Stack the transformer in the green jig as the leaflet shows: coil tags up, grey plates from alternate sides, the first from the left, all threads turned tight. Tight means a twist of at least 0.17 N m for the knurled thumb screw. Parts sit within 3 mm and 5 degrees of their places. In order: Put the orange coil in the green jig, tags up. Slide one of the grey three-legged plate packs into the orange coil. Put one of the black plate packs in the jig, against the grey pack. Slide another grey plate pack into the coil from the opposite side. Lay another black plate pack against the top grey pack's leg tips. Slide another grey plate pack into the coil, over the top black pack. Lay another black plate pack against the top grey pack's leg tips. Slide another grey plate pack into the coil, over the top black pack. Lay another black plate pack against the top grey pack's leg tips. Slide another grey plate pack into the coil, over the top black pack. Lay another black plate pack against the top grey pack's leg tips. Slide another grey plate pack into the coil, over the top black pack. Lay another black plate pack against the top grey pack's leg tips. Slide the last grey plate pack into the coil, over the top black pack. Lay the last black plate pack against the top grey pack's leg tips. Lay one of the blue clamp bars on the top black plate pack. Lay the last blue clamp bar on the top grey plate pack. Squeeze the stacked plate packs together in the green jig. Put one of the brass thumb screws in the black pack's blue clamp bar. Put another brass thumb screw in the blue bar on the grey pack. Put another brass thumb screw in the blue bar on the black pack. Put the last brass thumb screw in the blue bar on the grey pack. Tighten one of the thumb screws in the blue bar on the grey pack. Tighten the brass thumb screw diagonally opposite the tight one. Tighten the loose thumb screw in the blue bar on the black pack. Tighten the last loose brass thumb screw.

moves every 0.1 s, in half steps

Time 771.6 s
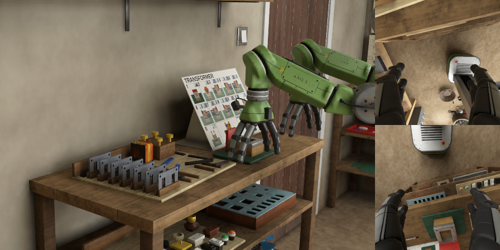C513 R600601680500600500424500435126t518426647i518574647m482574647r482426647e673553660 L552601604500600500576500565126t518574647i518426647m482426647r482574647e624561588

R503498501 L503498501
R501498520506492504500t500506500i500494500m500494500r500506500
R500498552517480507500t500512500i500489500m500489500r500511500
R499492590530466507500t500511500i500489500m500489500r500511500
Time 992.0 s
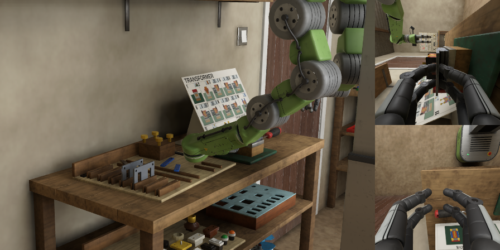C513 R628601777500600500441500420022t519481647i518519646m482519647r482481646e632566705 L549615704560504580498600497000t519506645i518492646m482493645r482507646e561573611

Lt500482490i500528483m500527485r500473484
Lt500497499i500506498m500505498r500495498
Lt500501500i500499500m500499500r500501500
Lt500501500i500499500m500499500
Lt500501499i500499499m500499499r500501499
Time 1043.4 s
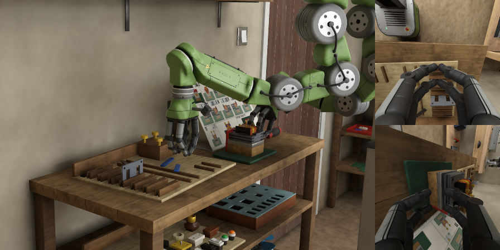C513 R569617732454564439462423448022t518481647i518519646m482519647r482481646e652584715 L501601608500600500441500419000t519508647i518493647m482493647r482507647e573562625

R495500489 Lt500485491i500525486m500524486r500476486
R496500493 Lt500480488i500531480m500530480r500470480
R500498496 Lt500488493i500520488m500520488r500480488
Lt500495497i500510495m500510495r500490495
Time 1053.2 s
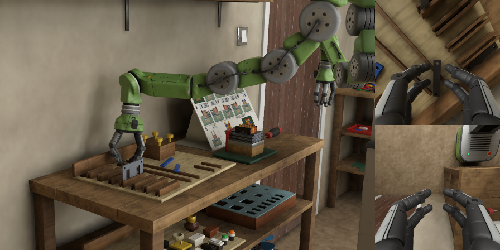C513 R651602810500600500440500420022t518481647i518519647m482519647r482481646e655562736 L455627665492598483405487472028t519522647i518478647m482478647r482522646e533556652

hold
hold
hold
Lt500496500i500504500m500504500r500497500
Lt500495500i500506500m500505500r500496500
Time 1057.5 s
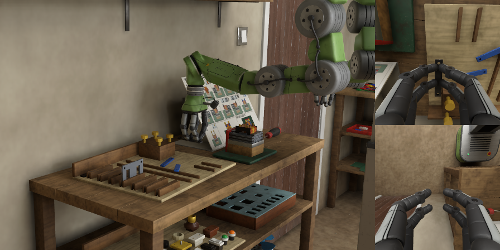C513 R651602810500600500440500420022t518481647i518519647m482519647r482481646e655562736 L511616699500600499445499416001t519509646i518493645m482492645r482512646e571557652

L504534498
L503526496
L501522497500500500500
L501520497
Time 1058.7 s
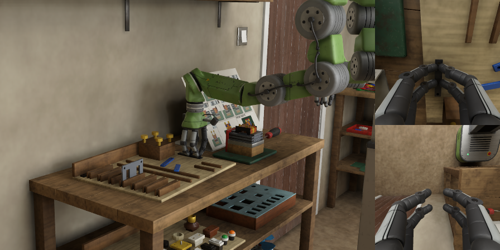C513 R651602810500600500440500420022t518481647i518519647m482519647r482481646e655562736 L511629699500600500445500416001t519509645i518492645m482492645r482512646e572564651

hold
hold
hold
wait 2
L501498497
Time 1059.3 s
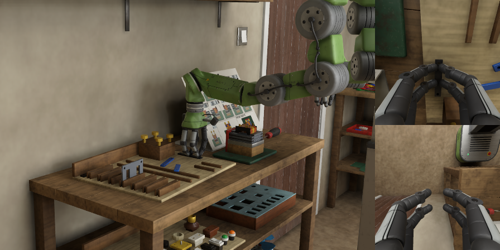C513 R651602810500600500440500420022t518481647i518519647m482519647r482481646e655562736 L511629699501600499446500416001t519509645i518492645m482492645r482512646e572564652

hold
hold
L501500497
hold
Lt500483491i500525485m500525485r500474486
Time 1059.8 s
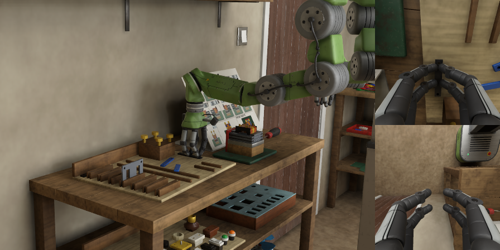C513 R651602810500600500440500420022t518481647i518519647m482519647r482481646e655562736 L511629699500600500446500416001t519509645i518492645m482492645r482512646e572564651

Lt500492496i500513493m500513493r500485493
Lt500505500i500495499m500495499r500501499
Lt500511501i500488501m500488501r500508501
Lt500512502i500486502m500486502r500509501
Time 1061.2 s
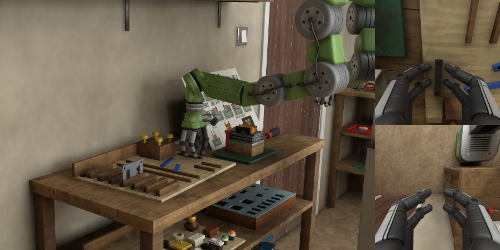C513 R651602810500600500440500420022t518481647i518519647m482519647r482481646e655562736 L511629699500600500446500416024t519521646i518480647m482480647r482520647e572564651

hold
hold
hold
L501496497
L502492499
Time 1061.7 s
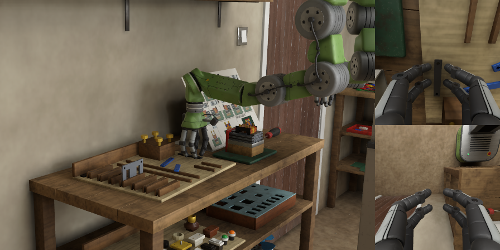C513 R651602810500600500440500420022t518481647i518519647m482519647r482481646e655562736 L511629699500600500446500416024t519521646i518480647m482480647r482520647e572564651

L502484499
L504476498
L504472498
L504474495
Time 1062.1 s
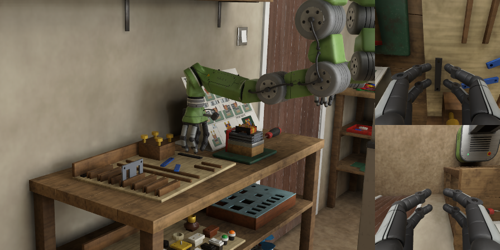C513 R651602810500600500440500420022t518481647i518519647m482519647r482481646e655562736 L512624699500600500445500416024t519521646i518480647m482480647r482520647e572563651

L506480495500498500500
L507488496
L504494498
hold
hold
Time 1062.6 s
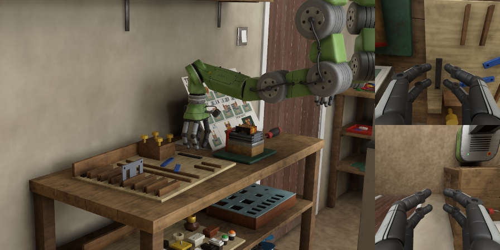C513 R651602810500600500440500420022t518481647i518519647m482519647r482481646e655562736 L513622698500600500446500416024t519521646i518480647m482480647r482520647e573561651

hold
L501498497
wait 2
L501504497501502502500
L502508495
L501514493
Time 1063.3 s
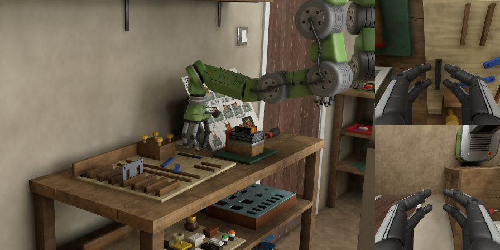C513 R651602810500600500440500420022t518481647i518519647m482519647r482481646e655562736 L513622698499600500446500416024t519521646i518480647m482480647r482520647e574562650

L501518493502502499500
L500520496
L500520496500502500500
L500518496
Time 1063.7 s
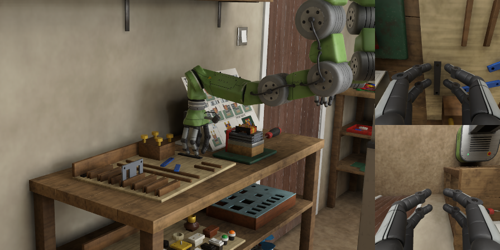C513 R651602810500600500440500420022t518481647i518519647m482519647r482481646e655562736 L513627697500600500444500417024t519521646i518480647m482480647r482520647e574564650

L501514497
L502510499
L502506499
L501502497
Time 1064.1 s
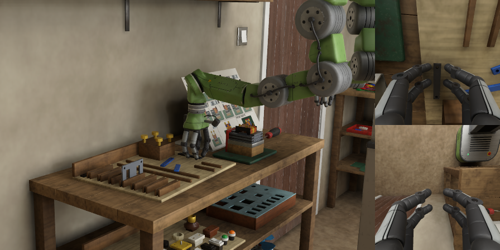C513 R651602810500600500440500420022t518481647i518519647m482519647r482481646e655562736 L513629697500600500444500417024t519521646i518480647m482480647r482520647e574565650

hold
hold
Lt500495500i500505500m500505500r500494500
hold
Lt500495500i500505500m500506500r500494500
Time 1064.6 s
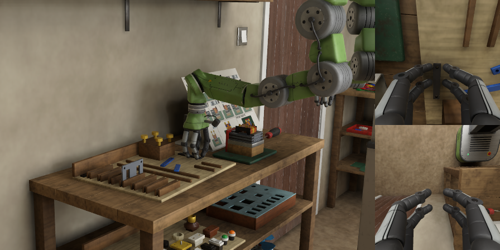C513 R651602810500600500440500420022t518481647i518519647m482519647r482481646e655562736 L513629697500600500444500417017t519517646i518483647m482483647r482517647e574565650

Lt500495500i500505500m500506500r500494500
Lt500495500i500505500m500506500r500494500
Lt500495500i500505500m500506500r500494500
Lt500496498i500507497m500508497r500492497
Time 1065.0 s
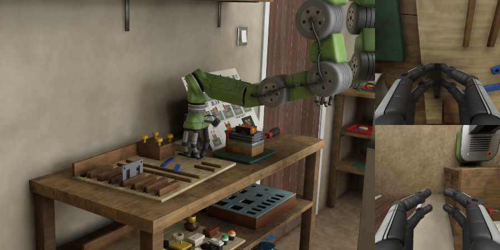C513 R651602810500600500440500420022t518481647i518519647m482519647r482481646e655562736 L513629697500600500444500417009t519512647i518487647m482487648r482513648e574565650

Lt500495497i500509495m500510495r500490495
Li500508496
Lt500496499i500508498m500508497r500491497
Lt500496499i500509497m500509496r500490496
Li500510497m500511496r500488496
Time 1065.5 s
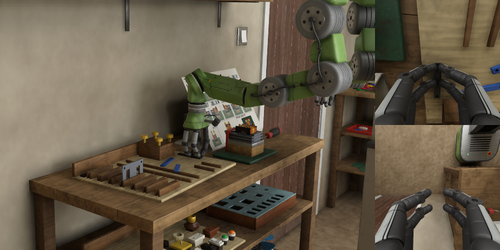C513 R651602810500600500440500420022t518481647i518519647m482519647r482481646e655562736 L513629697500600500444500417001t519508645i518491646m482491646r482510646e574565650

Lt500495498i500511496m500512495r500487495
L501502497t500494497i500512494m500513494r500485493e502490499
L501496497t500493497i500513494m500514494r500484493
L501484497t500492496i500515493m500515492r500483492
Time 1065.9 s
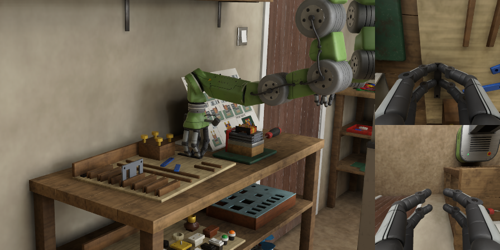C513 R651602810500600500440500420022t518481647i518519647m482519647r482481646e655562736 L513629697500600500444500417001t519508645i518491646m482491646r482510646e574563650

L501470497t500491496i500516492m500517492r500482491
L504456498t500490495i500517491m500518491r500480490
L510442502t500489495i500518491m500519491r500479490
L522434507t500488494i500519490m500520489r500478489
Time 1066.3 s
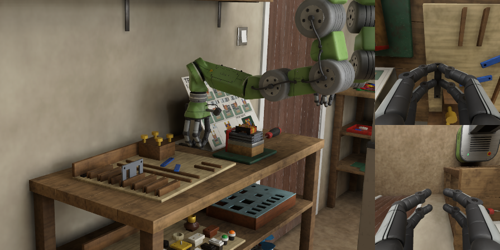C513 R651602810500600500440500420022t518481647i518519647m482519647r482481646e655562736 L513620698500600500444500417001t519508645i518492646m482491646r482511646e574560649

L538432512500502500500t500487494i500521489m500521489r500476488
L552436518499502498500t500486493i500522488m500522487r500475487
L569442525m500524487r500474486
L580452529498502496500t500485492i500524487m500525486r500473485
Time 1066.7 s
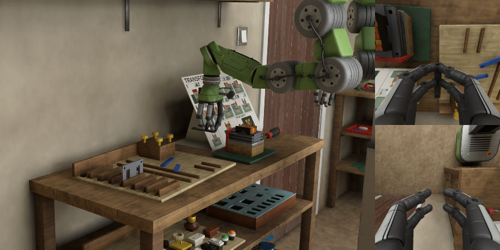C513 R651602810500600500440500420022t518481647i518519647m482519647r482481646e655562736 L527605703500600500443500418001t519508645i518492646m482492646r482510647e580554648

L588460531t500484492i500525486m500526485r500472484
L592468534t500483491i500526485m500527484r500471483
L594472535499502498500t500482490i500527484m500528483r500470482
L594476535500502496500i500528483m500529482r500469481
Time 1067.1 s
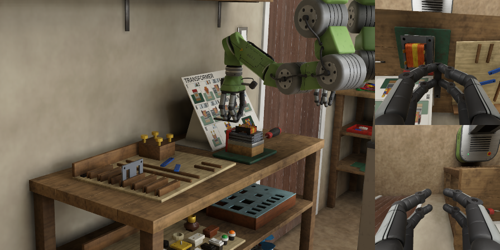C513 R651602810500600500440500420022t518481647i518519647m482519647r482481646e655562736 L547598711500600499442499418001t519508645i518492646m482492646r482511647e586554648

L595480537500502496500
L595482537
L598486537498502496500
L597488540
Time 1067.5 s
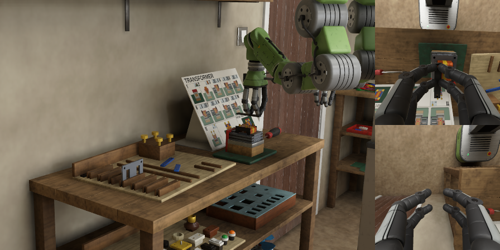C513 R651602810500600500440500420022t518481647i518519647m482519647r482481646e655562736 L568594719501600498441499419001t519508645i518492646m482492646r482511647e591555650

L593492542501502497500
L585500539501502497500
L572504535
L553508529
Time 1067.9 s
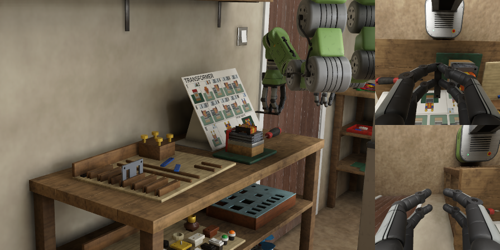C513 R651602810500600500440500420022t518481647i518519647m482519647r482481646e655562736 L585595728502600498440499420001t519508645i518492646m482492646r482511647e594553655

L533510521501500497500
L517508511
L508502503
hold
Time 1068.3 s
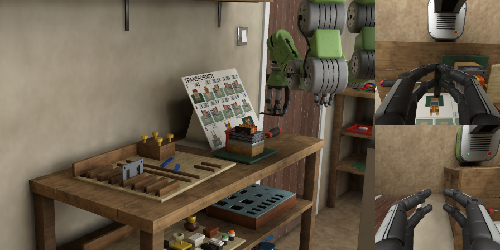C513 R651602810500600500440500420022t518481647i518519647m482519647r482481646e655562736 L589596731503600498440500420001t519508645i518492646m482492646r482511647e595553658

hold
hold
hold
B500504500
B500515500
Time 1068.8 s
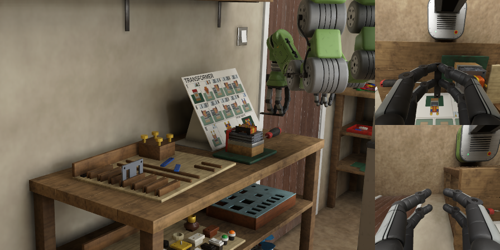C513 R651602810500600500440500420022t518481647i518519647m482519647r482481646e655562736 L589596730503600498440500420001t519508645i518492646m482492646r482511647e595554657

L497498495 B499529500
B499542500
B499551500
B499556500
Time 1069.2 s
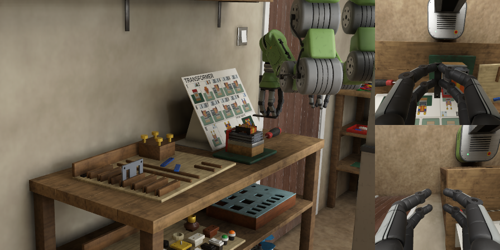C513 R641602796500600500440500420022t518481647i518519647m482519647r482481646e645562721 L578596717503600498440500420001t519508645i518492646m482492646r482511647e585554643

B499554500
B500546500
R508506507500500500500 B500535500
B500521500
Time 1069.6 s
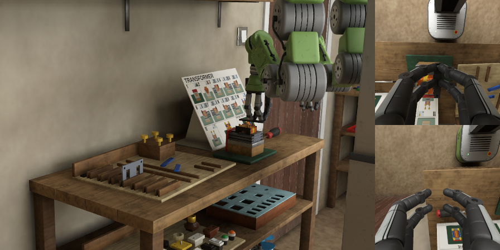C513 R628601777501600501440501420022t518481647i518519647m482519647r482481646e633562705 L565596698503600499440501420001t519508645i518492646m482492646r482511647e573554627

hold
hold
hold
hold
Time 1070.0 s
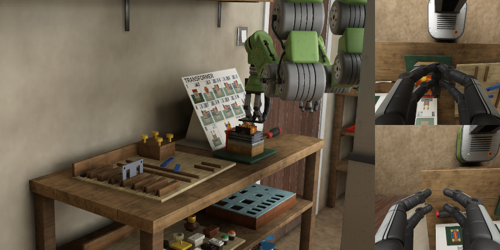C513 R629602778500600500440500420022t518481647i518519647m482519647r482481646e632562704 L566596699503600498440500420001t519508645i518492646m482492646r482511647e572554625

hold
R495494491
hold
hold
